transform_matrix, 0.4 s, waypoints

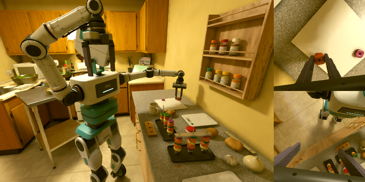R 323 -185 1383, 0 0 -100, 0 100 0, 128. L 494 628 978, 0 0 -100, -99 -11 0, 34. Base. Camera 779 -590 1487, -51 79 -33, 84 54 -2
right matrix: -1.000 0.000 0.000 0.323 0.000 1.000 0.000 -0.185 0.000 0.000 -1.000 1.383; gripper: 0.128
left matrix: 0.113 -0.994 0.000 0.494 -0.994 -0.113 0.004 0.628 -0.004 0.000 -1.000 0.978; gripper: 0.034
base: 0.000 0.000 0.000

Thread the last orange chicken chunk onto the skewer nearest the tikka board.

left matrix: -0.034 -0.999 0.001 0.494 -0.999 0.034 0.002 0.566 -0.002 -0.001 -1.000 1.051; gripper: 0.033
